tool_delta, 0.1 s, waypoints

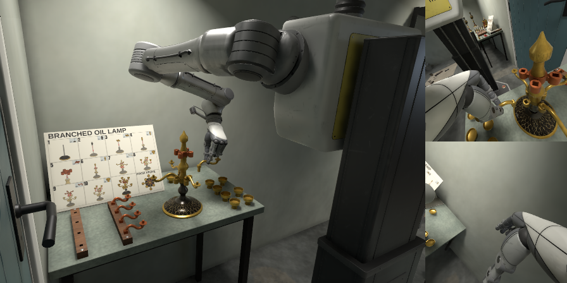R 249 55 1238, 6 100 3, -69 2 72, 104, tips 9 -10 133, 25 112 135, 7 113 135, -11 113 131. L -3 358 962, -25 96 -8, -51 -6 86, 0, tips 17 -40 134, 17 -59 136, 7 -48 68, -11 -46 60. Base. Camera 543, 1 28 96, 100 -5 0

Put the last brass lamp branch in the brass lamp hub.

R500500500499500501500t500500500i500500500r500500500 L502499500500500500501t501484494i504517492m500501500r500502502 B500500500
